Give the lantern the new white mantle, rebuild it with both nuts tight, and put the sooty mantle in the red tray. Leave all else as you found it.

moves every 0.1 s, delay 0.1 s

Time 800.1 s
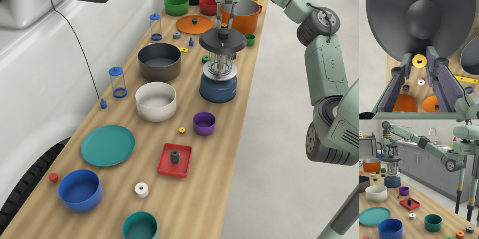C546 R537645516500600500402500518024e600621462

R500501500500558500500
R500501500500560500500
R500501500500560500500
R500501500500560500500
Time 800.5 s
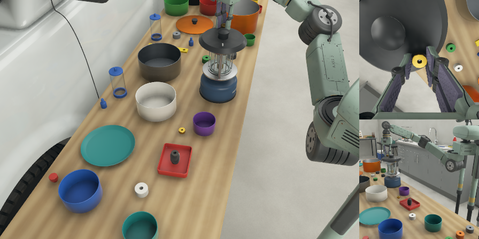C546 R537645515500600500447500585024e600619461

R500501500500559500500
R500501500500560500500
R500501500500560500500
R500501500500558500500
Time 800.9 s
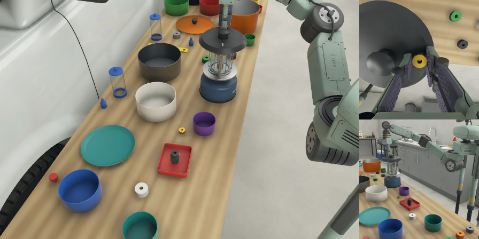C546 R537645515500600500529500596024e601617460

R500501500500559500500
R500501500500560500500
R500501500499560500500
R500501500499559500500e498490494
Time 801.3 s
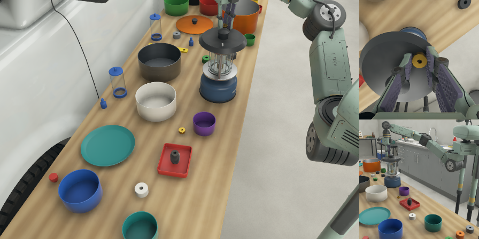C546 R537645516500600500590500544024e601614458

R500501500500560500500
R500501500500559499500e499498498
R501500500500559500500
R501500500499559500500
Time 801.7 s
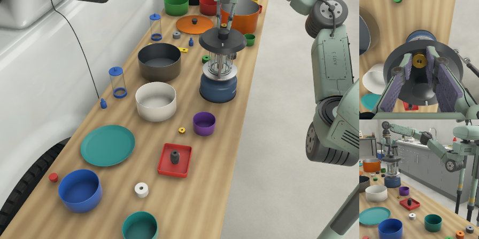C546 R537645516500600500593500462024e600611457

R500500500500560500500e500502501
R500500500500559500500
R500500500500559500500
R500500500500559500500
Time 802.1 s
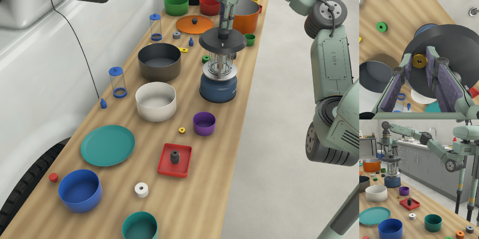C546 R537645516500600500534500406024e600611457

R500500500500552500510
R500500500500513500500
R500500500500470500500
R500500500500446500500
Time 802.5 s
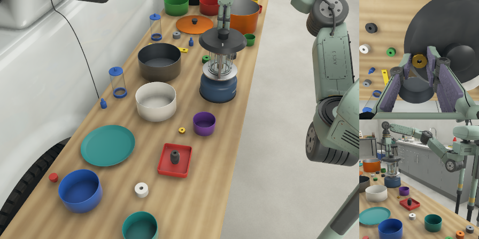C546 R537645516500600500475500403030e600608455

R500501500500441500500
R500500500500440500500
R500500500500441500500
R499500500500440500500
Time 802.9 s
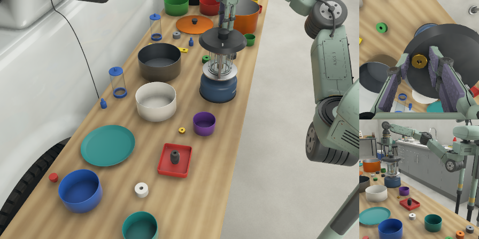C546 R537646516500600500551500414034e601612457

R500500500500440500500
R500500500500441500500
R500500500500441500500
R500500499500440500500
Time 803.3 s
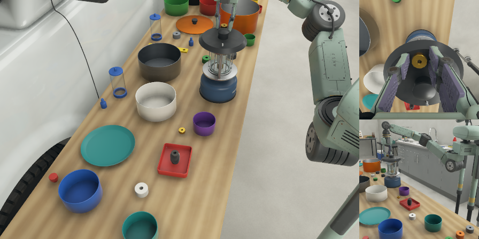C546 R537645516500600500598500480034e600615459

R500500500500441500500
R500500500500440500500
R500500500500441500500
R500501499500441500500
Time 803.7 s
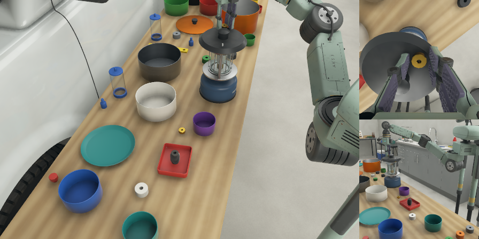C546 R537645516500600500580500560034e600617460

R500500499500441500500
R500500500500441500500
R500500500500441500500
R500501500500440500500
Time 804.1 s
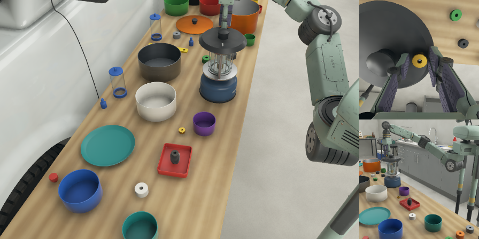C546 R537645515500600500510500600034e600620461

R500500500500441500500
R500500500500441500500
R500500500500442500500
R500500500500441500500
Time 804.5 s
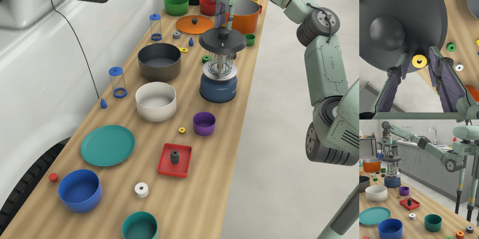C546 R537646516500600500432500573034e600621462

R500500500500441500500
R500500500500440500500e501497499
R500500500500441500500
R500499501500441500500
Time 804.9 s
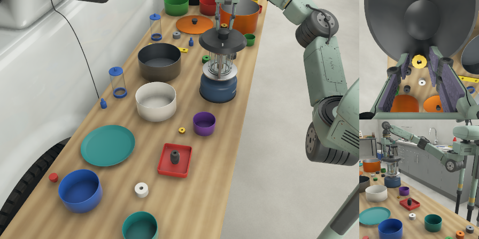C546 R537646515500600500400500499034e600622462

R500501501500445500500
R500501501500464500500
R500500500500485500500
hold
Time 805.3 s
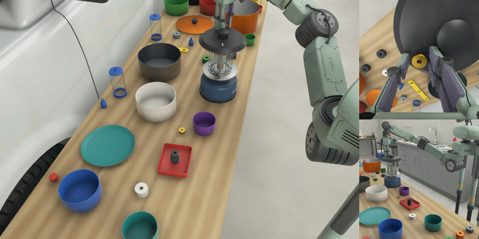C546 R537646516500600500425500434034e600623463

hold
R500499500500524500466
R500499499500547500500
R500499499500557500500
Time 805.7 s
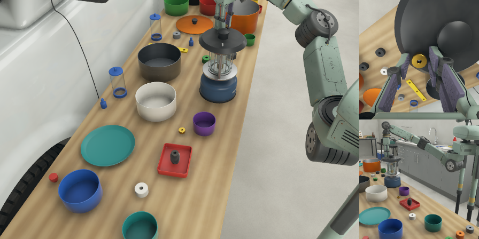C546 R537646516500600500420500440034e599623463

R500500500500559500500
R500500500500559500500
R500500500500560500500
R500500500500559500500
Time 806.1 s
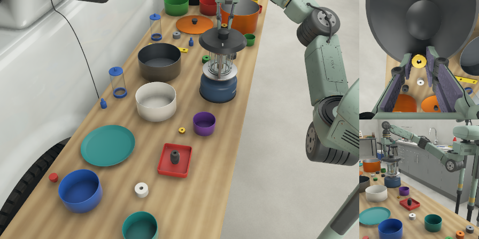C546 R537645515500600500401500517024e600621462

R500500500500558500500
R500500500500559500500
R500500499500559500500
R500500499500559500500
